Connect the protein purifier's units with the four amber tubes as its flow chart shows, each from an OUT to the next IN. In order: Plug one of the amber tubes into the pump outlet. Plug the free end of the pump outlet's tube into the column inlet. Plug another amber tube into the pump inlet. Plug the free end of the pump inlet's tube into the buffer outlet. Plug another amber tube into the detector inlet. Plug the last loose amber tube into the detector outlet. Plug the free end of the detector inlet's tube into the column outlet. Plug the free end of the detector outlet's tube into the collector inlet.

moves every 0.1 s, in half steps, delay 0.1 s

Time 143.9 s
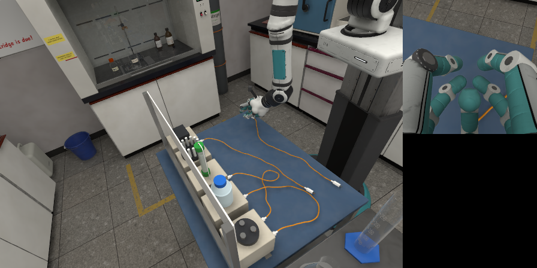C541 R535669473447568550578563497025t500472646i527491647m507509646r512483593l488496646e566525442

R549520521513536500500
R544530519511532501500
R537540515509528501500
R525542513506520500500
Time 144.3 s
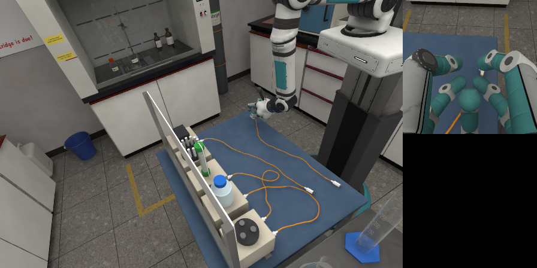C541 R546674478461563567575564484025t500472646i527491647m507509646r512483593l488496646e566533434

R513540506
R506530504502502499500
R503514503
hold
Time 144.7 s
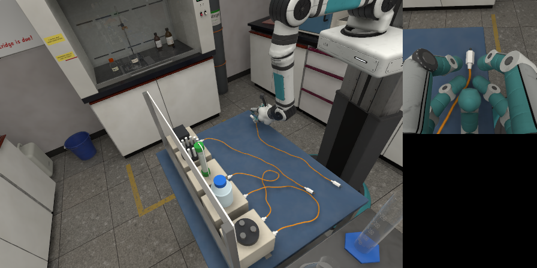C541 R549682480467560573573565479025t500472646i527491647m507509646r512483593l488496646e564543432

hold
R492506520500504500500
R484514535499508498500
R483520537499506498500
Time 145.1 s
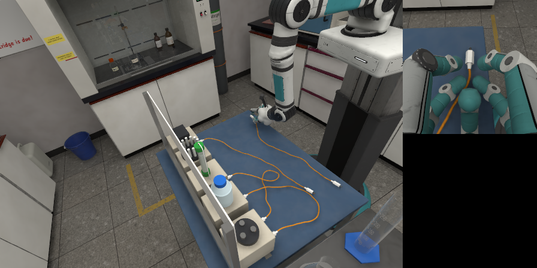C541 R549683481468560573573565479025t500472646i527491647m507509646r512483593l488496646e564544433

R488522527498504501500
R495520516
R499514509
R499508504
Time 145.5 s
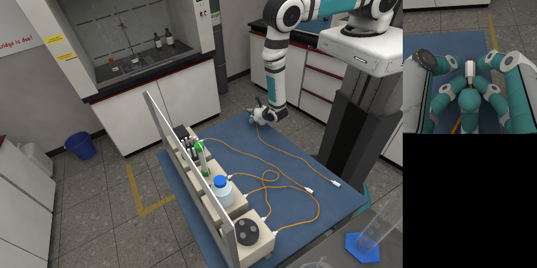C541 R546688487471561574573564475025t500472646i527491647m507509646r512483593l488496646e561548440

R501502502
Rm500501501l500501501
Rm500502501l500502501
Rm500503502
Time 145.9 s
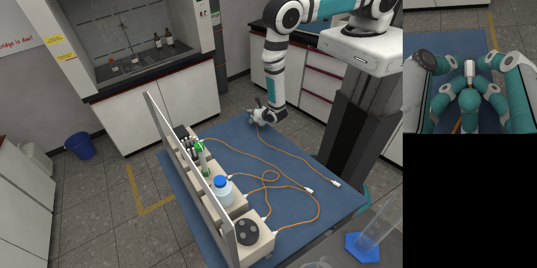C541 R546689487471561574573564476024t500472646i527491647m507509646r512483593l489496646e561549440

Rm500504501l499503500
Rm496499500l502504500
hold
hold
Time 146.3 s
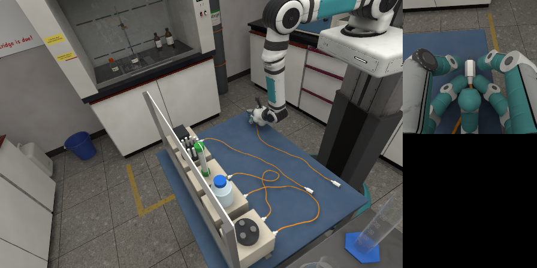C541 R546689487471561574572564476025t500472646i527491647m507509647r512483593l490497647e561549440

Rm495499499l503504498
Rm494498498l505505497
Rl506505496
hold
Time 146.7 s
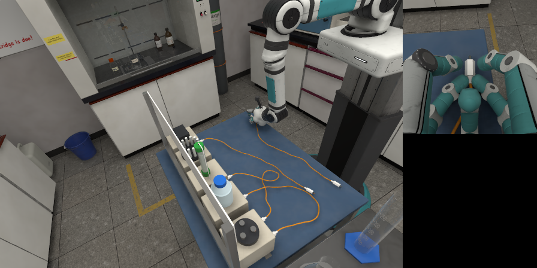C541 R546689487471561574573564476023t500472646i527491647m506508647r512483593l491497647e561549440

hold
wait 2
R501490504
R501480504
R501472502
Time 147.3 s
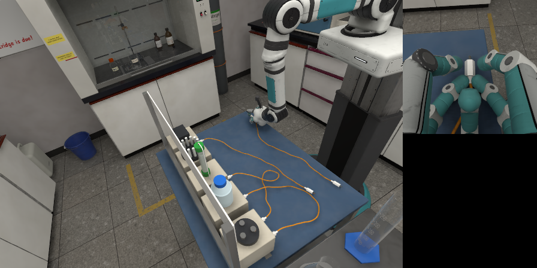C541 R546688487471561574573564476024t500472646i527491647m505509648r512483593l491498647e561548440

R501470502
R503480501
hold
hold
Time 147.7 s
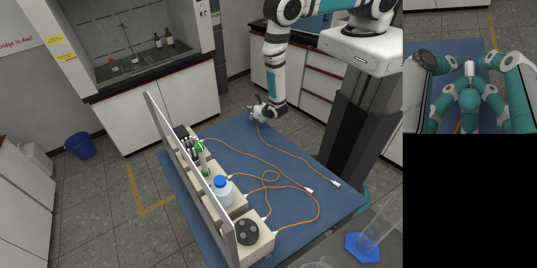C541 R546683487471561574573564476024t500472646i527491647m505510648r512483593l491499647e562543440

hold
hold
hold
R501500504
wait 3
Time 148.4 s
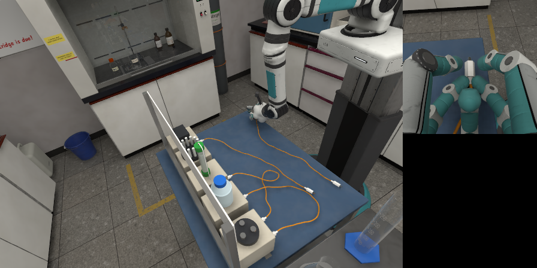C541 R546683487471561574573564476024t500472646i527491647m505510648r512483593l491499647e562543441

R489482499498494501500
R473466496496488501500
R462466494494478500500
R459474491491470499500
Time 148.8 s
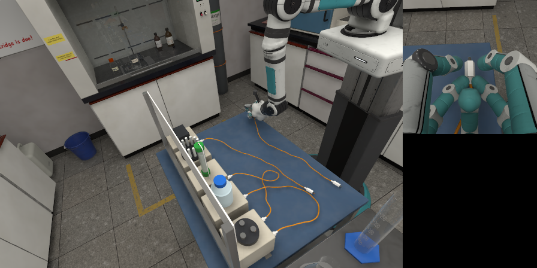C541 R542679486466562571574564479024t500472646i527491647m505510648r512483593l491499647e562539442

R454480488489466499500
R451486487487464500500
R449492485488464502500
R449494485490464501500
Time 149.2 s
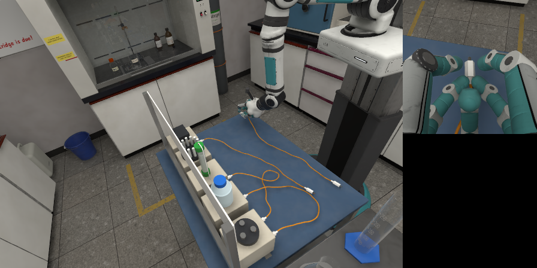C541 R531675483450567555578562494024t500472646i527491647m505510648r512483593l491499647e562532448

R446496484490464501500
R446498484491464503500
R446498484491464503500
R446500484492464503500
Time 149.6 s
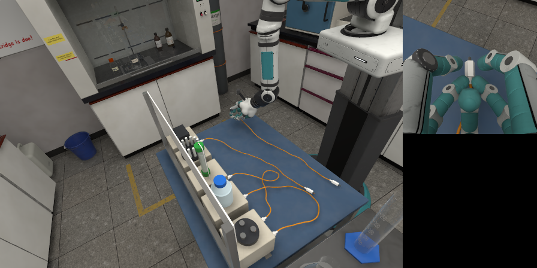C541 R518675478438570535577563510024t500472646i527491647m505510648r512483593l491499647e562530456

R444498485495464504500
R446500484495462504500
R448500484496462506500
R448500484497464505500
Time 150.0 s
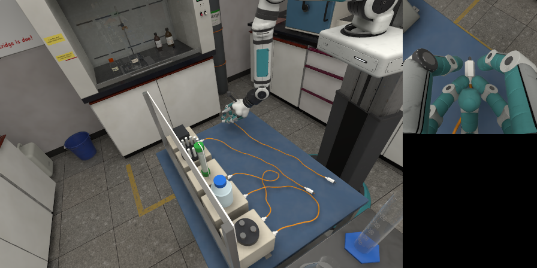C541 R506675474429569514570566528024t500472646i527491647m505510648r512483593l491499647e561530464

R448500484500464506500
R449500485500464506500
R451500485503462508500
R453500484504464507500
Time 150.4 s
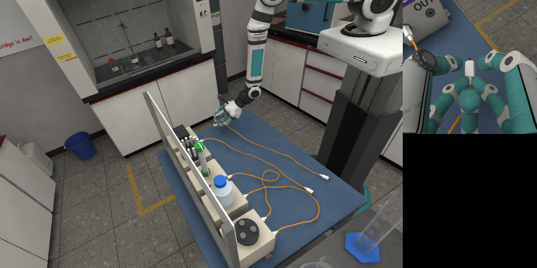C541 R494676470425566495557568546024t500472646i527491647m505510648r512483593l491499647e561534471

R454502484504464507500
R454500484507464508500
R457500485509464509500
R457500485509466509500
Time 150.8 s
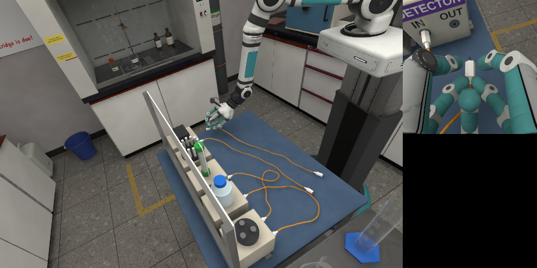C541 R484676465425563478538568563024t500472646i527491647m505510648r512483593l491499647e560539475

R459502484509472508500
R458502482507478508500
R465504482505486509500
R474502485503494508500
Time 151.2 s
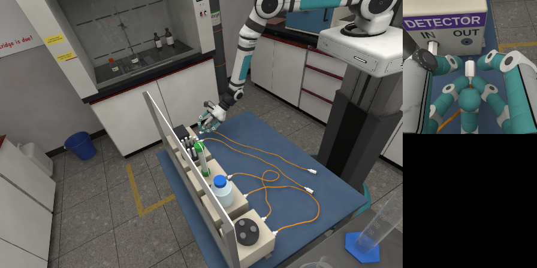C541 R474677461427560467521565573024t500472646i527491647m505510648r512483593l491499647e559545477

R487500494
hold
R503498501
hold
hold
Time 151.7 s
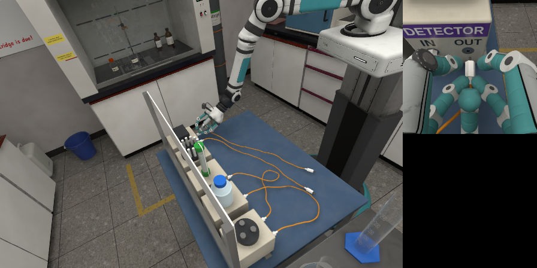C541 R472678460426558467519565573024t500472646i527491647m505510648r512483593l491499647e559547476

hold
hold
R502496499
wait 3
R495500497499496498500
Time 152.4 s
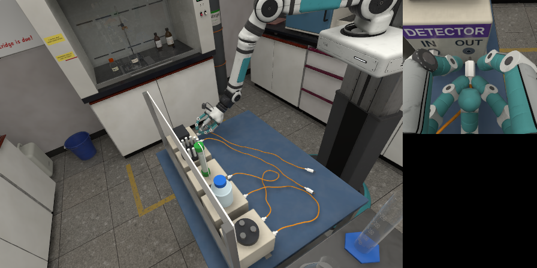C541 R472677460426558467519565573024t500472646i527491647m505510648r512483593l491499647e559547475

R487500494501492497500
R488500496501494497500
R494500496
R497498497
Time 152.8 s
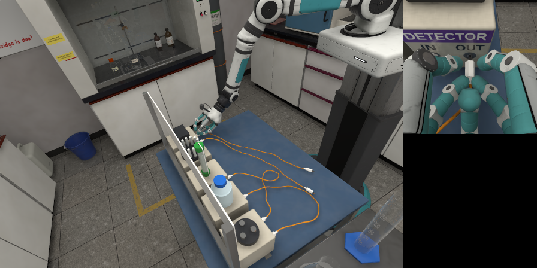C541 R469678459428560464517565574024t500472646i527491647m505510648r512483593l491499647e558548475

R495496497
R493496498
R492496496
R490494495
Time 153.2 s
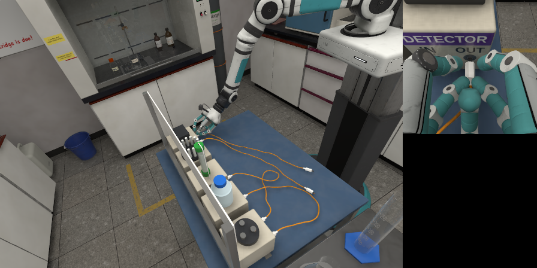C541 R468678458428560464517565574025t500472646i527491647m504511648r512483593l491500647e558549475

R487492494l505501497
R487492494m497494497
R485492494l506499498
R485492492
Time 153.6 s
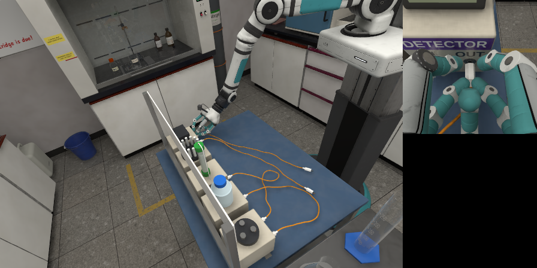C541 R467677458429560464518565574025t500472646i527491647m503512648r512483593l489502647e558549474

R482492491m499495498
hold
hold
hold
R485494494
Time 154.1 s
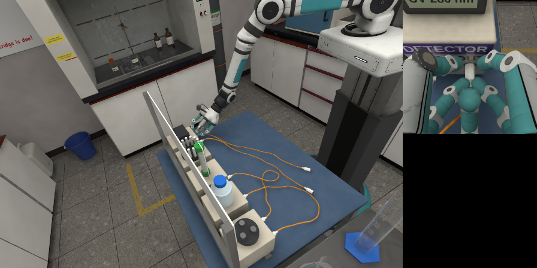C541 R466677457429561464518564574025t500472646i527491647m503512648r512483593l489502647e558549474

R481492494m499496498
R478492491l504498499
R476492491l504498499
R476492491
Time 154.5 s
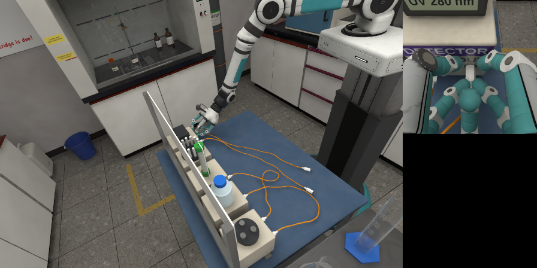C541 R466676457429561464518564574026t500472646i527491647m502514648r512483593l489504647e558549474

hold
Ri500499500m501495499
Rl503498500
R479496494i501497499
R487500498
R496504499i502497500l504497499
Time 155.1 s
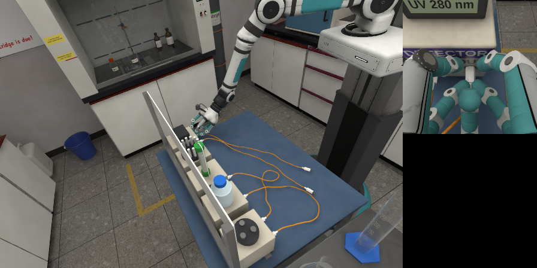C541 R466676457429561464518564574026t500473646i526491646m501515648r512483593l487505647e558549473

R503508501i501499501
R508508504
R509506503i499502500
R509504503i499502500l501502499
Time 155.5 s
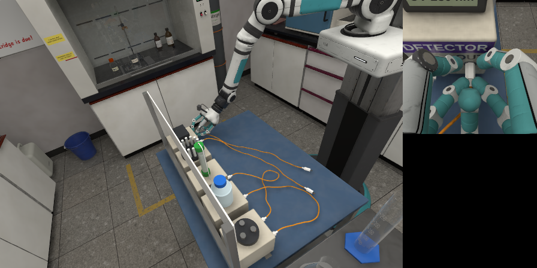C541 R467677457428560464517565574024t500472646i528489647m504511648r512483593l490500647e558549474

Rl501504499
Rm498499499l500504499
R504500501m499499499l501503499
Rl501502499
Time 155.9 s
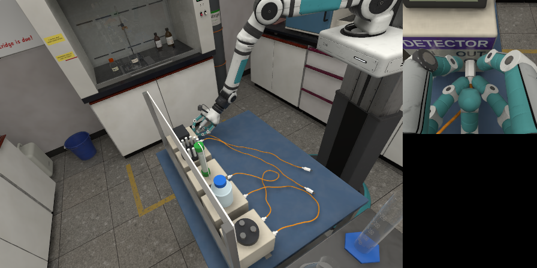C541 R467678457428560464517565574024t500472646i527491647m505510648r512483593l489500647e558549475

Rm504501500l500500501
Rl499500500
Rm504501500l500501500
Rm501501499l501501499
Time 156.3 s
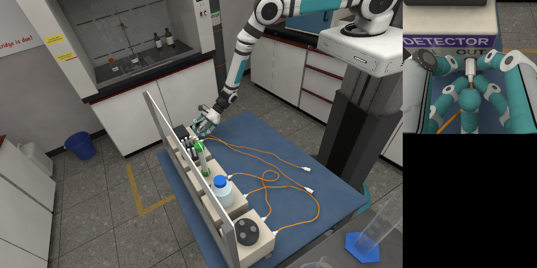C541 R468678458428560464517565574026t500472646i527491647m509510648r512483593l489500648e558550475

Rm499499499l501501499
Rm498499499l502501498
hold
hold
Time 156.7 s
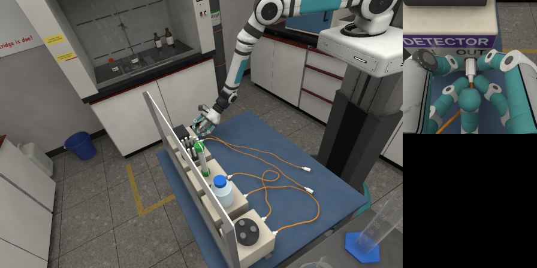C541 R468678457428560464517565574025t500472646i527491647m508510647r512483593l489501647e558550475

Rm499500500l501500500
Rl502500500
Rl503500500
hold
Rl502500500
R505494503l501500500
R520474504499498498500l499500500
R539452504501496496500l497500500
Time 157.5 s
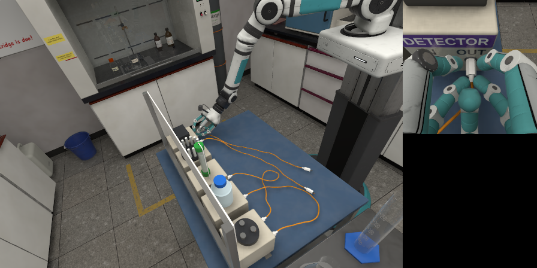C541 R468678458428560464517565574025t500472646i527491647m507510647r512483593l490500648e558549475

R561448486500488494500l497498500
R575460466502476493500l498497500
R580476450503470495500l499497500
R579488440501468496500l500498499
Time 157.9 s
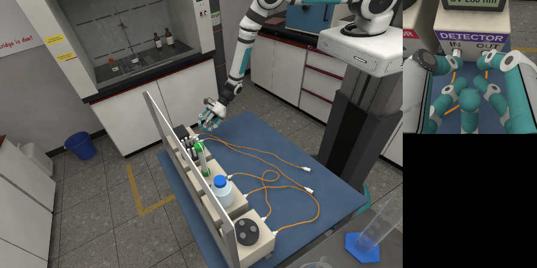C541 R480669455434563458513564576025t500472646i527491647m507510647r512483593l488499647e561535475

R577496434500466494500
R575498433498464494500l500499500
R574502431499462496500
R573502434497462497500
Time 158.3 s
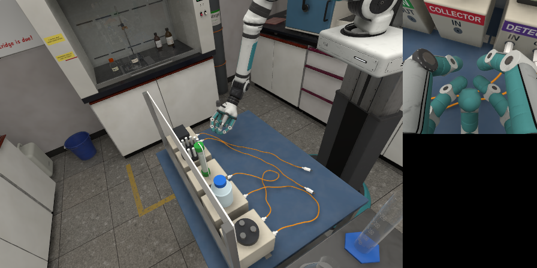C541 R497667441448565444496563578025t500472646i527491647m507510647r512483593l489497646e562530472

R573502434497464497500
R571500434497464497500
R570502437497462499500
R568502437497462499500
